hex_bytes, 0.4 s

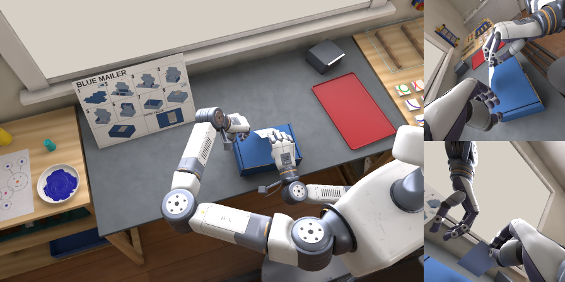R 207 1167 612, -18 47 86, -11 -88 45, 0, tips 15 44 123, 20 53 126, 4 53 125, -11 45 120, -28 49 109. L 90 1194 619, 0 100 0, -92 0 -40, 14, tips 15 -32 125, 21 -61 126, 4 -62 125, -12 -62 122, -28 -65 109. Base. Camera 1349, 0 89 46, 100 0 0

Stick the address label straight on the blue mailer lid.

80C6DD85E80A7FE7C1FFF800800800800800800800800800800800800800800800800800800800800800D8E800800800800800800800800800800800800800800800800800800
